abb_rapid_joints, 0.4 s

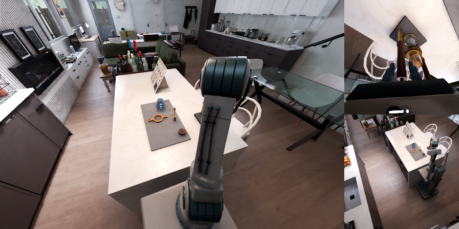R joints 22 20 -22 102 12 32 -7, 500 -378 245, 33 -31 -89, 69 73 0, 38. Torso joints 605. Base. Head -19 42. Camera 3 123 713, 70 -24 -67, -32 -95 0
MoveAbsJ [22.2,20.1,-22.3,102.1,12.4,32.4,-6.9], vmax, fine, tool0;
g_MoveTo 37.8;
Set_torso [605.1];
Set_base [0.0,0.0,0.0];
Set_head [-18.9,42.4];

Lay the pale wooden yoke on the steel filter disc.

MoveAbsJ [18.6,15.9,-24.6,100.1,8.1,38.7,-2.0], vmax, fine, tool0;
g_MoveTo 40.8;
